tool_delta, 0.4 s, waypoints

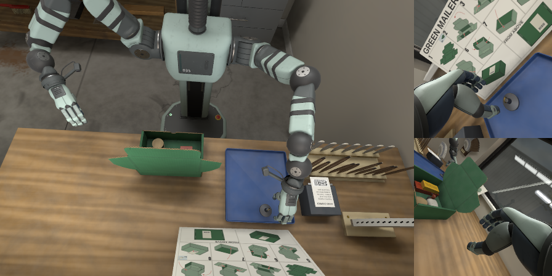R -382 656 360, 24 91 -35, 49 -42 -77, 46, tips 13 10 104, 17 69 105, 4 68 106, -10 69 102. L 297 749 78, 0 100 0, 2 0 100, 53, tips 13 -7 104, 18 -72 105, 3 -72 105, -11 -72 103. Base. Camera 1687, 7 91 41, 100 -7 0

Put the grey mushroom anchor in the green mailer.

R500500500500500500501t500500500i501499501m500500500r500500500 L501501539500500500493t500495500i500504500m500505500r500505500 B500500500
